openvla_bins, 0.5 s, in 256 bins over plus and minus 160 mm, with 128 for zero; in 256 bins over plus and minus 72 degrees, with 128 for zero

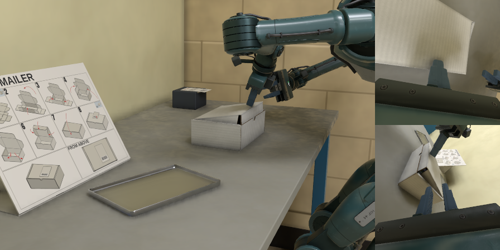R 279 -117 1684, -69 29 -67, -28 -95 -12, 22. L 202 -75 1521, -20 74 64, 39 -54 75, 0. Base. Camera 416, 0 -97 -24

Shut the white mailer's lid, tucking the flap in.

129 127 129 128 128 128 50 131 149 132 128 128 128 0 128 128 128
